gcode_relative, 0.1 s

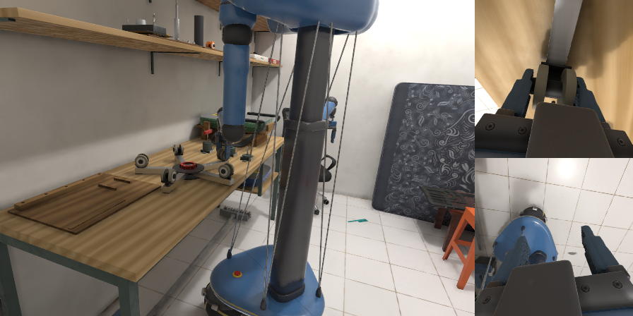R 199 -522 128, 0 0 -100, -57 -82 0, 76. L 355 95 62, 0 0 -100, 99 16 0, 57. Base. Camera -895 833 483, 80 -53 -29, -54 -84 5

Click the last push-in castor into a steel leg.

T2 G91 G1 X0.1 Y0.3 Z-0.4 A0.0 B0.0 C0.0 S74.4
